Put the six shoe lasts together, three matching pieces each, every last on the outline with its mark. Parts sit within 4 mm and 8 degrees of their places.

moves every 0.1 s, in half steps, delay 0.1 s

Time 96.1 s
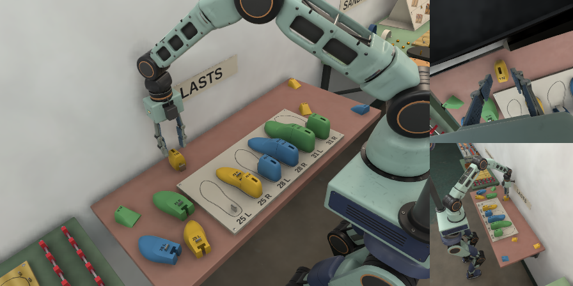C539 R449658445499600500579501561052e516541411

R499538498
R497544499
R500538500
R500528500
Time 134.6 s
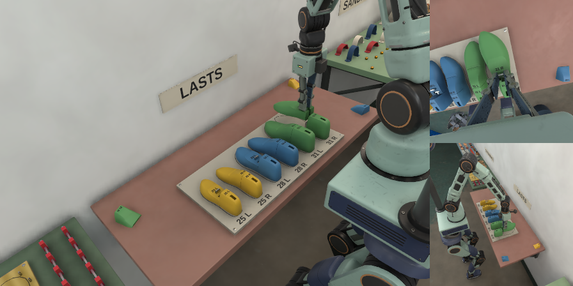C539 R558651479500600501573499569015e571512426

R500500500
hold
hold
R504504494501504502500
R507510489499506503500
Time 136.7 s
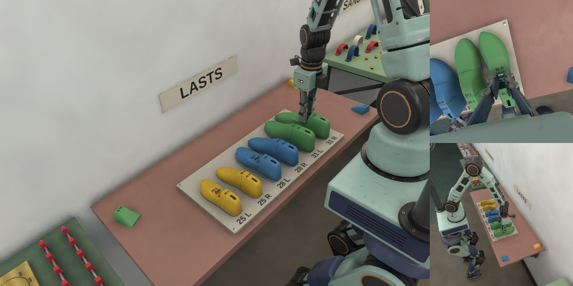C539 R559662477500600501574500567015e569517433

hold
hold
hold
hold
R501488502
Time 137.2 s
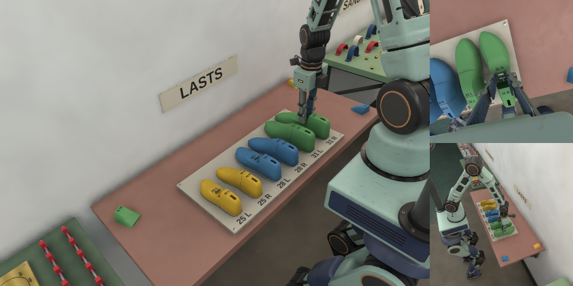C539 R559661477500600501574500567026e569516433

R501476508
R501466527
R503466547501500502523
R503478573
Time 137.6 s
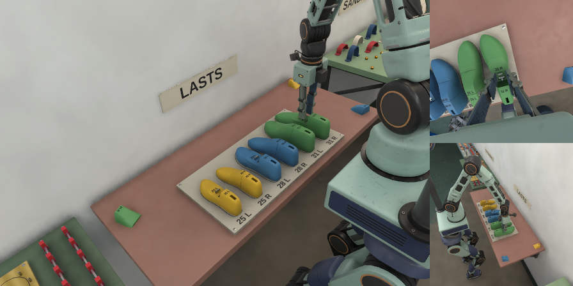C539 R559656481499600501574500567026e571515431

R505494591503502501500
R504508600503502503500
R504512602505500503500
R504514602505500503500
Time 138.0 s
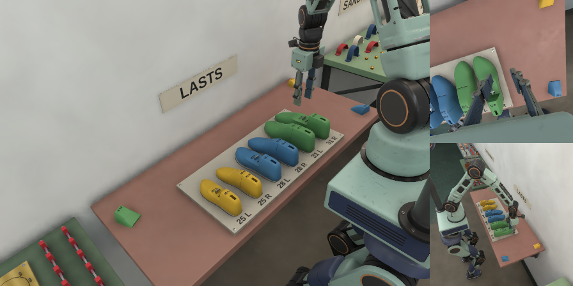C539 R560655502498600502575500566049e572523442

R504514600505502503500
R506512601505502503500
R506512601505502503500
R504514602
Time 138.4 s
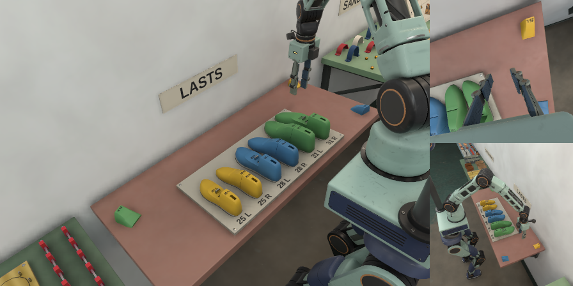C539 R561658524496600504575500566049e573535454

R504516602
R504514596
R504514589
R504514575
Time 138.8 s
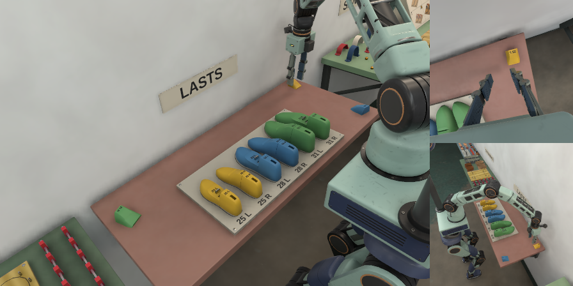C539 R562661546496600505576500565049e574554466

R501514554
R501510534
R501508516
R501504508
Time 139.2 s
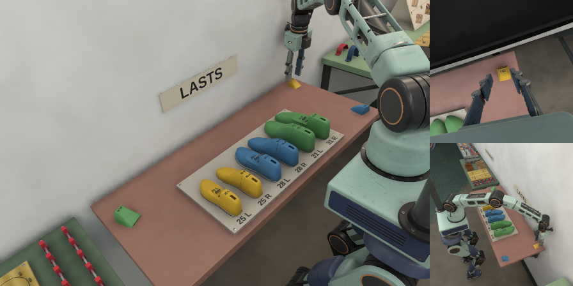C539 R563664556496600505576500566049e574565470

hold
hold
hold
R499514503500502500500
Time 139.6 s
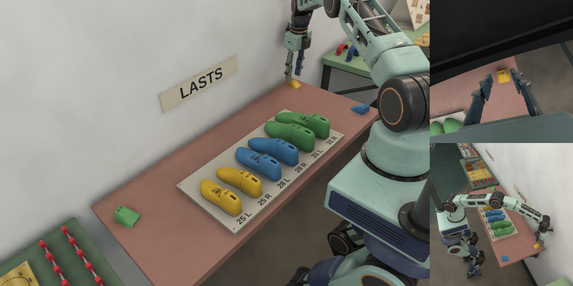C539 R563664557496600506576500565049e574565470

R499530503
R501538502
R500532500
R500518500
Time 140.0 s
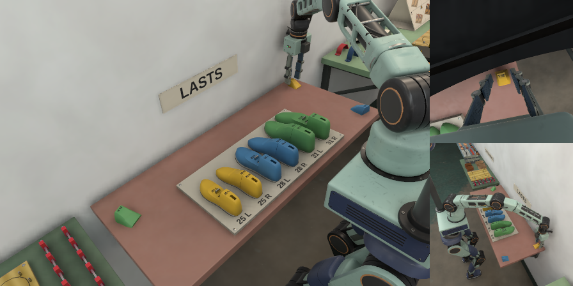C539 R563670557496600505576500565049e574570471

R500508500
R500502500
R500500500500500500472
hold
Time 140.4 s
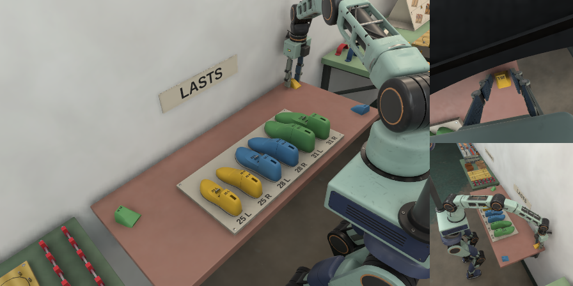C539 R563672557496600505576500565049e574571471

hold
hold
hold
hold
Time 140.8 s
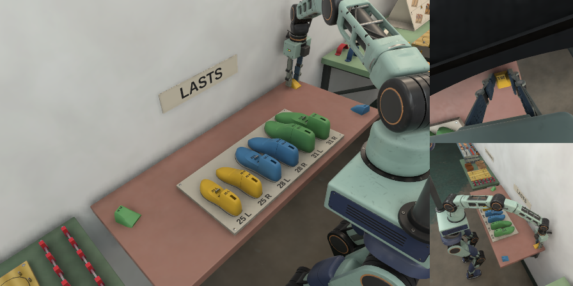C539 R563672557496600505576500565036e574571471

hold
hold
R499492498
R495482491
R487470475500498500500
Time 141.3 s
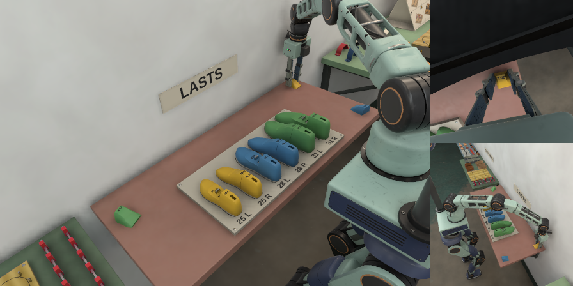C539 R562671557496600506576500565035e574568471

R477464455500494500500
R465468432500486500500
R454476412500478500500
R451484405500466500500
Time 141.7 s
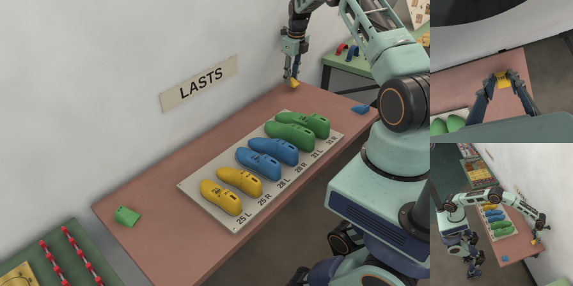C539 R556664545495600506571499571035e571549463

R453488404497454499500
R453494404496442499500
R451494405498434501500
R451494405498432501500
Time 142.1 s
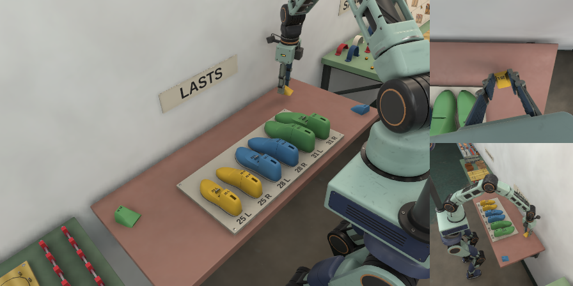C539 R546662524494600504540499592035e570536454

R451492403497430499500
R451494403497428499500
R451494403498428501500
R451494403498428501500
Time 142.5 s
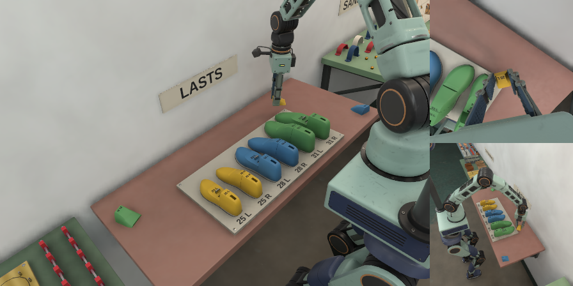C539 R535660502493600500486499599035e570528447

R451492405500430500500
R451492405500430500500
R454494406497432499500
R454494406497432499500
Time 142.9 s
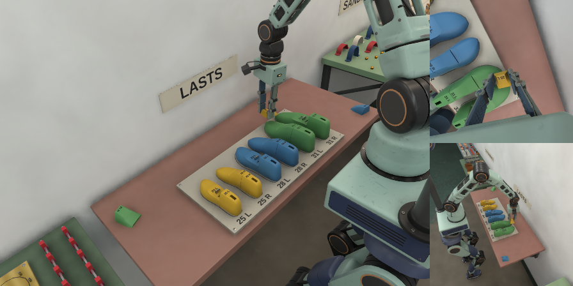C539 R524659480494600497437499577035e568523441

R451494405498430501500
R451492405500430500500
R451492405500430500500
R452494406498430501500
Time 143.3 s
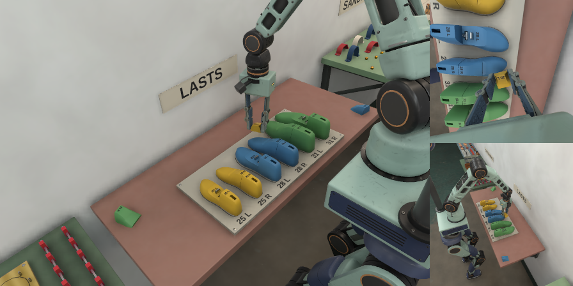C539 R514657459497600495406499533035e564520435

R451494405498430501500
R453494402500430500500
R451494405500432500500
R452494406497434499500
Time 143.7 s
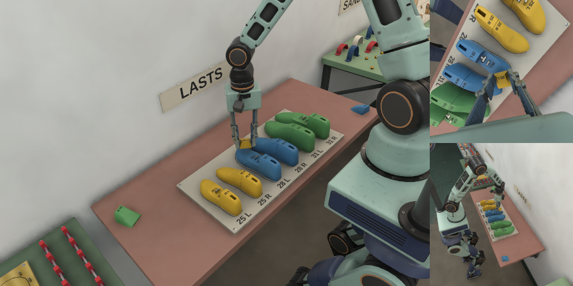C539 R503656438501600494402500479035e557519431

R452494406497440499500
R452494406500450500500
R453496404501460502500
R456502413499474503500
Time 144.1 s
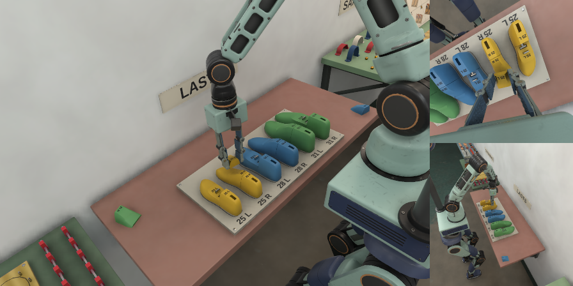C539 R494655420504600495418501443035e551521428

R464504430498484501500
R475508451
R483510468498498501500
R491510484
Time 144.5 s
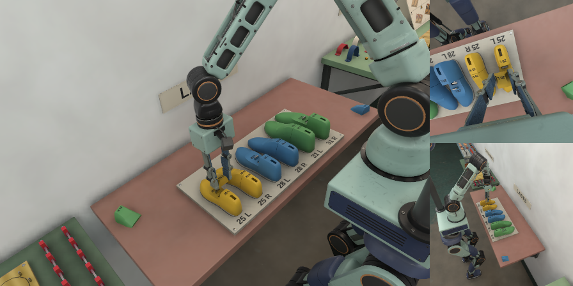C539 R486656403505600495427500432035e541524424

R496508493
hold
hold
hold
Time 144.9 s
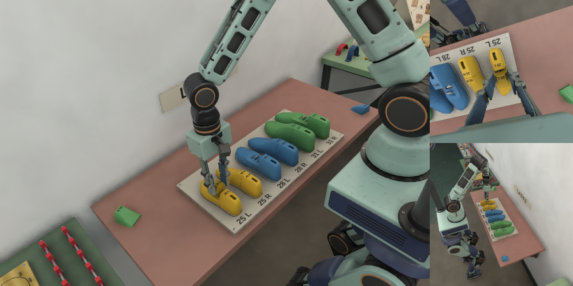C539 R485657401504600495427500432035e540524424

hold
R507506496501498502500
R512512492
R510514492
R503514497
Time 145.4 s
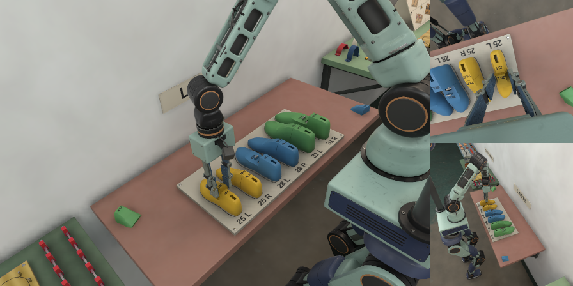C539 R486659400503600495427499431035e539524423

R500516500
R500516500
R500516500
R500520500
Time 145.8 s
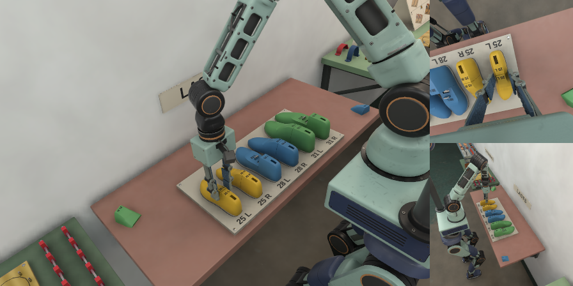C539 R486662400503600496427499431035e538526423

hold
R502514499500500500500
hold
hold
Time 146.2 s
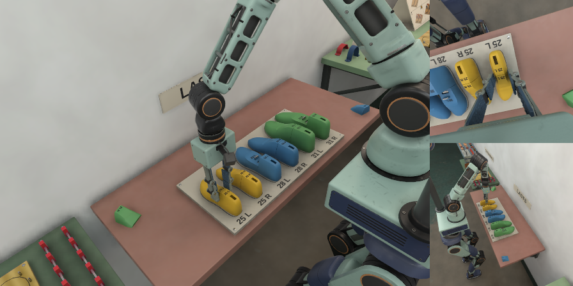C539 R486662400503600497427500431035e537526422

R501508502
R501502502497500499513
hold
hold
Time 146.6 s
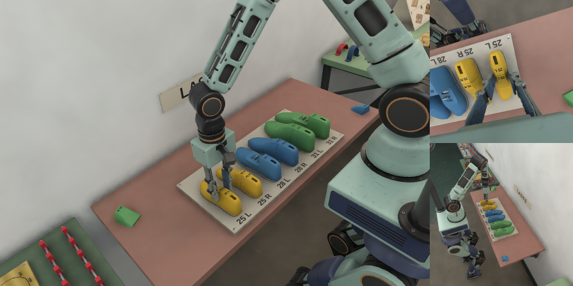C539 R486662400503600496427499431041e537526423

R500500500
hold
hold
R497484499
R493468498
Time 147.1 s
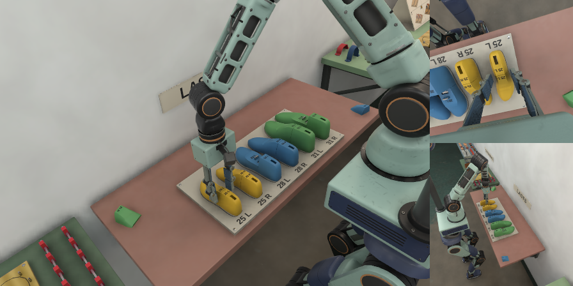C539 R486662400503600495427499431049e538525423

R477454499502498499500
R457452497502496499510
R428464492503492501500
R406480491503488503500
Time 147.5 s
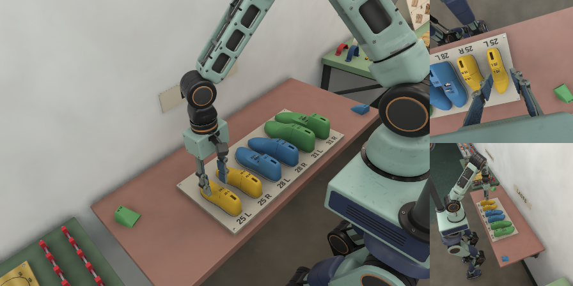C539 R479652400503600497429500430054e538525422

R396500491503484503500
R394512491501480504500
R394520491501480504500
R394522491504480505500
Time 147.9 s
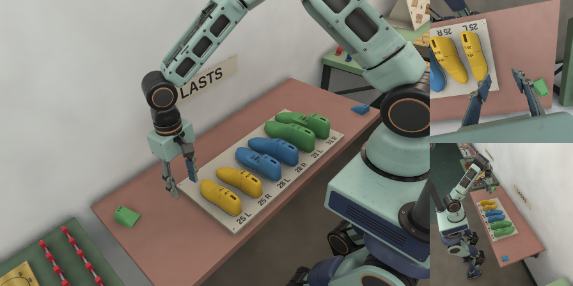C539 R459652397502600498437500422059e527534421

R394524491504480505500
R394524491501480504500
R394526493501482504500
R401526493501484504500
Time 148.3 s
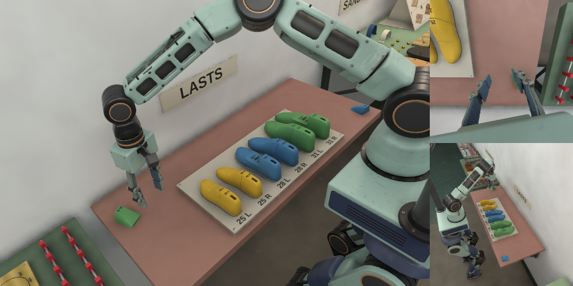C539 R433657395501600500452500412059e509556414

R420524493501488504500
R439520495
R459514497
R478512499
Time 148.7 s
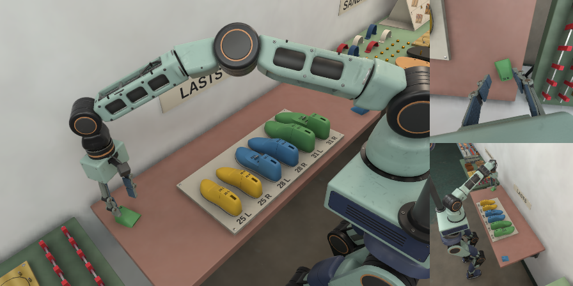C539 R417662394500600500458500409059e501572405

R492506501
hold
hold
hold
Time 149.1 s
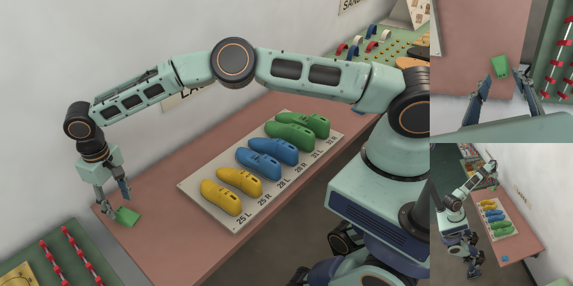C539 R415663393499600500458500409059e500573404

R500518500
R499536498499498498500
R499544496
R499536498
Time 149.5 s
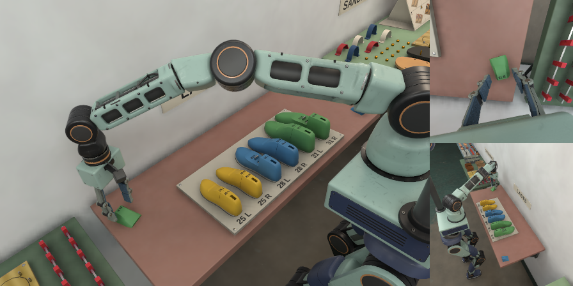C539 R415668393500600500459500409059e499578403

R500522500
R500510500
R500502500
hold
